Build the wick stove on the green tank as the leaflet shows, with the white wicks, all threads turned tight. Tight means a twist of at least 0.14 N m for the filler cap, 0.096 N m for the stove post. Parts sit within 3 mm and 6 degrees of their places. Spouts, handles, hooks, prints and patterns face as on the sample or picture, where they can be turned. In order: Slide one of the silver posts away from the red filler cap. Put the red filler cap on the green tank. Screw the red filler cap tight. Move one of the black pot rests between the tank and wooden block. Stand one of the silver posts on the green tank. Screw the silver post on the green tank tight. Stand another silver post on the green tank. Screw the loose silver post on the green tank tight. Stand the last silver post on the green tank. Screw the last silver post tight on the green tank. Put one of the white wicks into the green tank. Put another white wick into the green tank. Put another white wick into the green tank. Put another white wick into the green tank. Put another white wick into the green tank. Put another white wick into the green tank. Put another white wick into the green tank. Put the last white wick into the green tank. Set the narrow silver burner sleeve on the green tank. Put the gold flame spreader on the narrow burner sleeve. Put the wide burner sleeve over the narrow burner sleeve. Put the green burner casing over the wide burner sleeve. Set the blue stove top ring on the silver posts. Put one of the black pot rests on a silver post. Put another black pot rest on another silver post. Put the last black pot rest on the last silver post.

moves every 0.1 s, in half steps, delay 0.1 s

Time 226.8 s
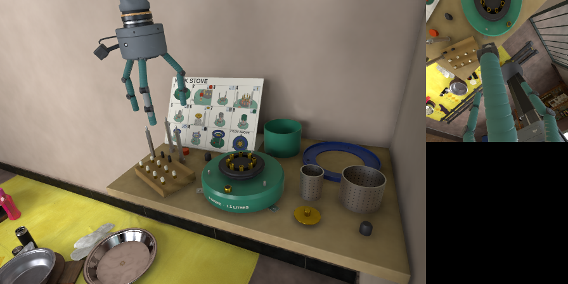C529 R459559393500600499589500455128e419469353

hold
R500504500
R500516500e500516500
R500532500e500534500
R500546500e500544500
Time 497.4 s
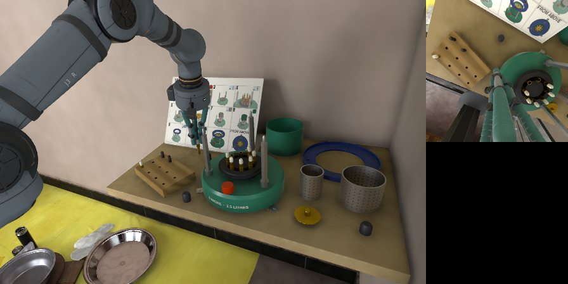C529 R479597428494597522574490566013e454502366

R598488477502518500500
R588494474502516500500
R568502475502512498500
R545502482500508498500
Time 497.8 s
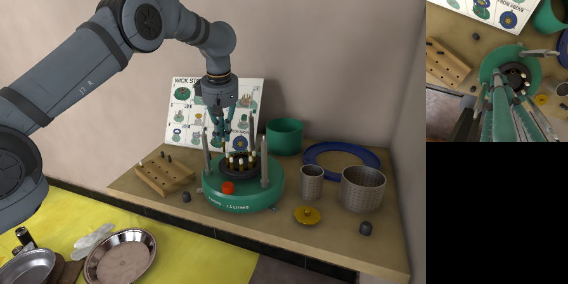C529 R500595422498597524583489555013e467507360

R519502491
hold
hold
hold
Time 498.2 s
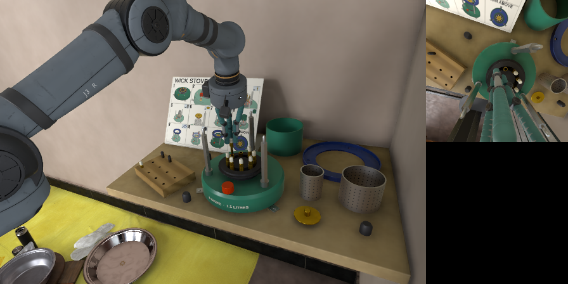C529 R503595421498597523584488554013e468508360

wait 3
R498502500502500500500
R498506498504500501500
R498512498
R500520500
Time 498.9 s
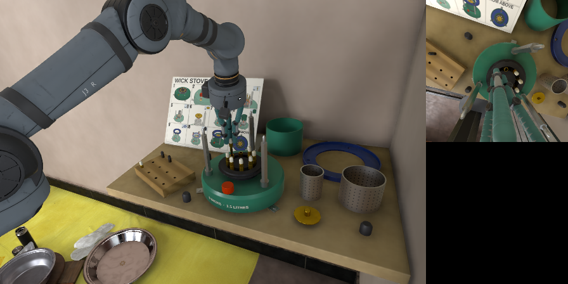C529 R503596421498597525584488554013e468507359

R500528500
R500532500
R500534500
R500532500
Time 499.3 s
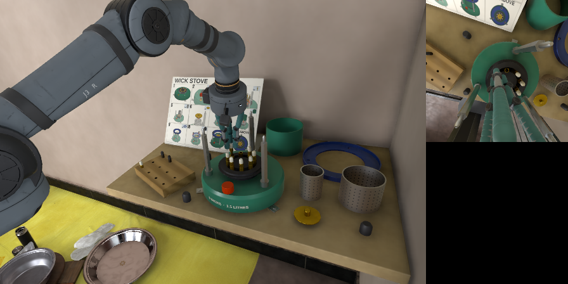C529 R503600421498597525583487554013e468509360

R500522500
hold
hold
R500510500500500500510
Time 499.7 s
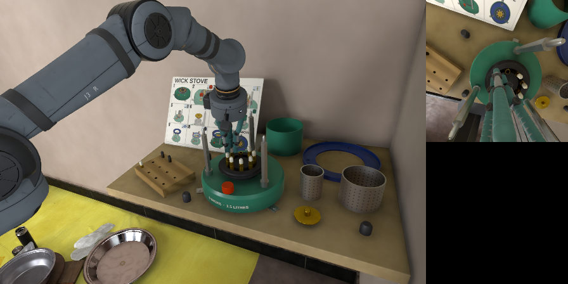C529 R503604421498597525583487554013e469510360

hold
hold
hold
R500490500
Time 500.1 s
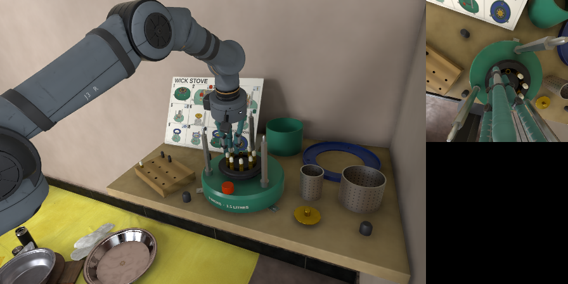C529 R503605421498597525583487554024e469511361

R499470496
R499460496500500500504
R498464500500502500500
R485472506500506502500
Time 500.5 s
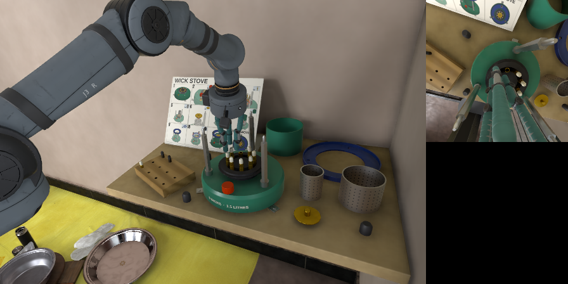C529 R502600420498597525584487553024e468508359

R463484517498514502500
R440492528496522501500
R416500535496528501500
R407506534496530501500
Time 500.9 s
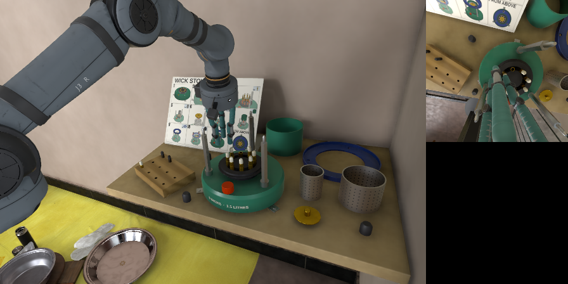C529 R495596424500597524589489545028e462504361

R401510529498530500500
R402510525498530500500
R400512521498530500500e416488527
R401514519498530500500
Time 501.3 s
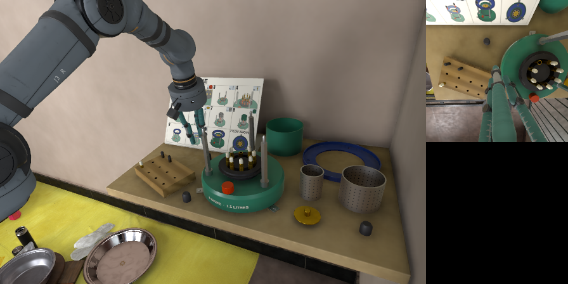C529 R475597430505597522596490524028e446499367

R399516516498528500500
R401518515500526500500
R401522513500524500500
R402526511500524500500
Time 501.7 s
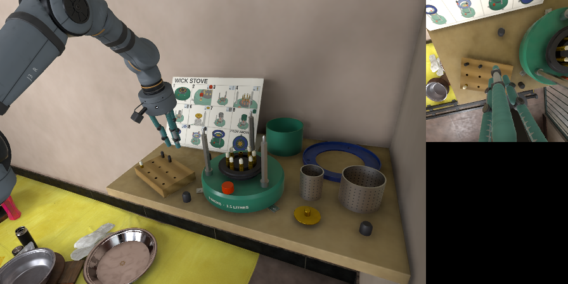C529 R453601434510597520599489504028e429498372

R401532513500522498500
R407536514500522498500
R413540518500520500500
R431538517502516500500
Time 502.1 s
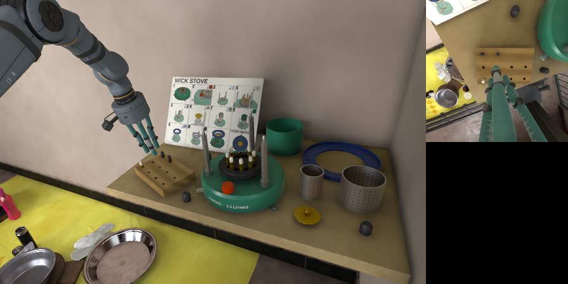C529 R433608437514597518599488488028e413501377

R452530514502510500500
R473516508502506500500
R489506505
R498500502500500500500
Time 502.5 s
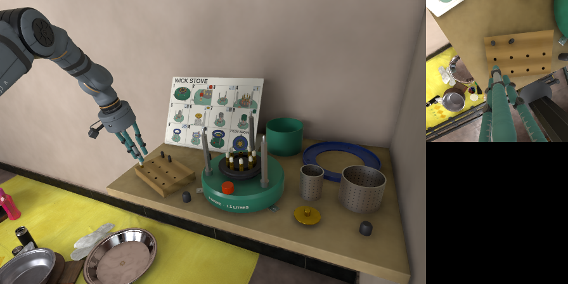C529 R421614440516597518597488479028e404507380

R500500500
hold
hold
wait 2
R502514500
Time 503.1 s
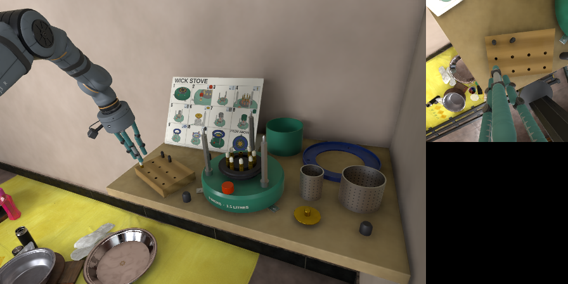C529 R421614440516597518597488479028e404507380

R504526503
R504530503
R504526503
R502516502
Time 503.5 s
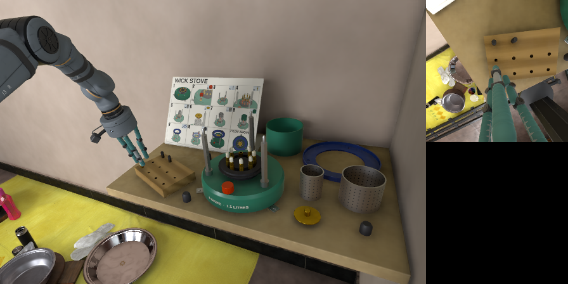C529 R422619441516597517597488479028e405510382

hold
R500500500
R500500498500500500480
hold
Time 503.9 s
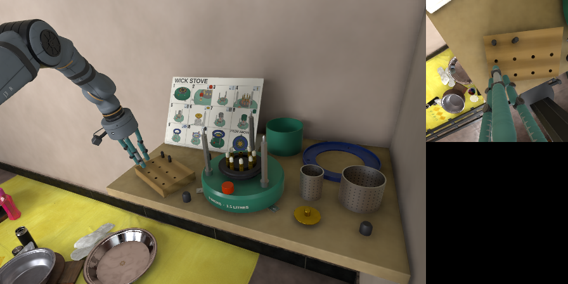C529 R422620441516597518597488479027e405512382

hold
hold
hold
hold
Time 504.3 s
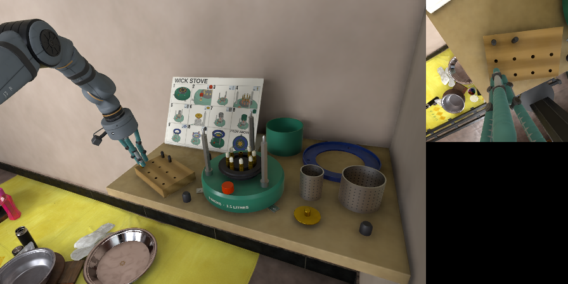C529 R422620441516597517597488479014e405512382

R500496500
R500480500
R500464500
R502458500
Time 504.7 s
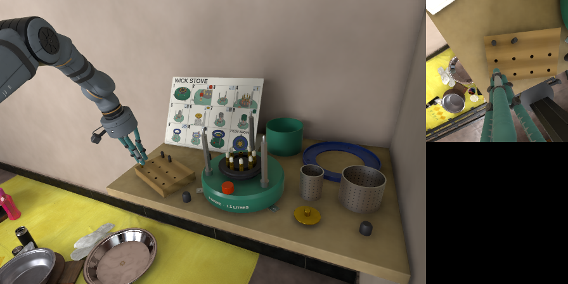C529 R422618441516597518597488479013e405510382

R508462497500502500500
R530468490500504500500
R553474481498508500500
R580476477498512500500
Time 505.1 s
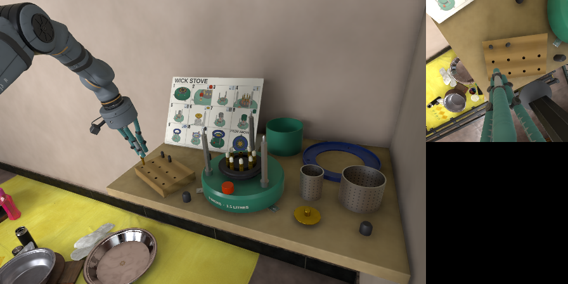C529 R428609439516597517596488476013e408504378

R596474477498514500500
R606474478498514500500
R605474482500514500500
R605476486500514500500
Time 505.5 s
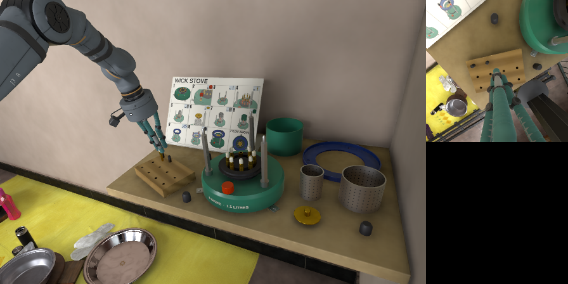C529 R446604435518597515594488467013e418501376

R605476488500514500500
R606476492500514500500
R606478492500514498500
R606478492500512498500
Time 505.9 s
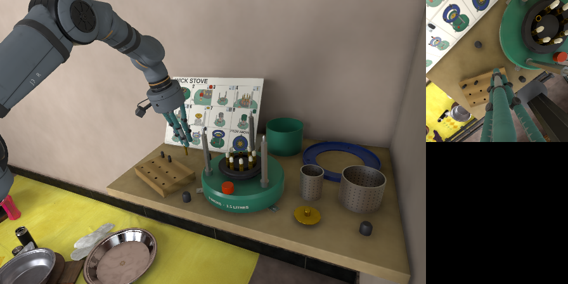C529 R472598432519597512589488456013e435503373

R606480492500512498500
R609484489502512500500
R607488486502512500500
R604494478502512498500
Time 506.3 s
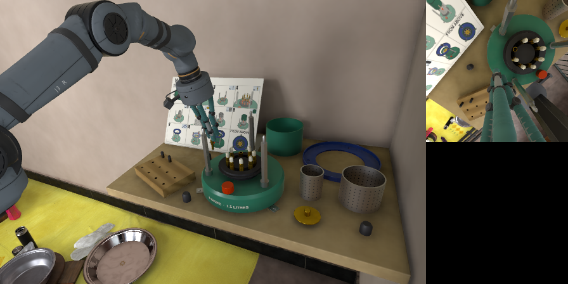C529 R495595429520597511585488448013e450511371

R593500472502510498500
R570502473500508498500
R545504478
R522504489500502500500
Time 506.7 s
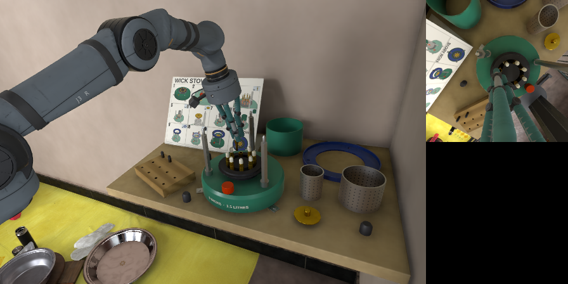C529 R510595424521597510582488444013e459516369

hold
hold
hold
hold
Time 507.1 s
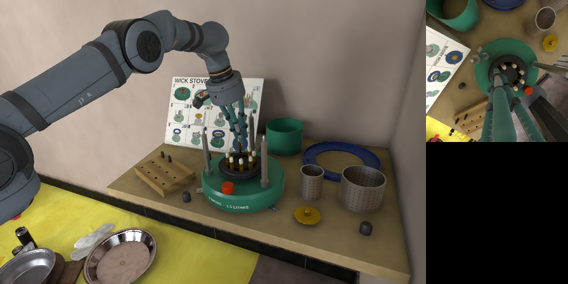C529 R511595423521597510581488443013e461516368

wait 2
R502506500
R502512502
R502518502
R500522500502500500500
R500526500
